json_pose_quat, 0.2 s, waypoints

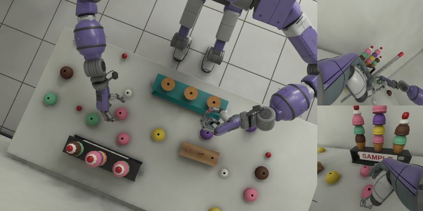R 593 -209 817, 0 57 -82, 100 0 0, 66, tips 15 6 124, 24 87 126, 7 87 126, -10 40 66. L 509 109 1006, -20 -95 -25, -98 21 0, 0, tips 17 -35 106, 19 -54 108, 7 -45 64, -10 -42 57. Base. Camera 695 16 2256, -12 -5 -99, -37 93 0
{"right": {"position": [0.593, -0.209, 0.817], "rotation": [0.212, -0.675, -0.675, -0.212], "gripper": 0.066, "thumb": [0.015, 0.006, 0.124], "index": [0.024, 0.087, 0.126], "middle": [0.007, 0.087, 0.126], "ring": [-0.010, 0.040, 0.066]}, "left": {"position": [0.509, 0.109, 1.006], "rotation": [0.478, 0.497, -0.614, 0.384], "gripper": 0.000, "thumb": [0.017, -0.035, 0.106], "index": [0.019, -0.054, 0.108], "middle": [0.007, -0.045, 0.064], "ring": [-0.010, -0.042, 0.057]}, "base": [0.000, 0.000, 0.000]}

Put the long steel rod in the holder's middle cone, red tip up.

{"right": {"position": [0.593, -0.210, 0.817], "thumb": [0.015, 0.007, 0.124], "index": [0.024, 0.086, 0.126], "middle": [0.007, 0.088, 0.126]}, "left": {"position": [0.471, 0.074, 1.019], "rotation": [0.507, 0.449, -0.647, 0.350], "thumb": [0.019, -0.038, 0.105], "index": [0.020, -0.050, 0.106], "middle": [0.006, -0.044, 0.065]}}
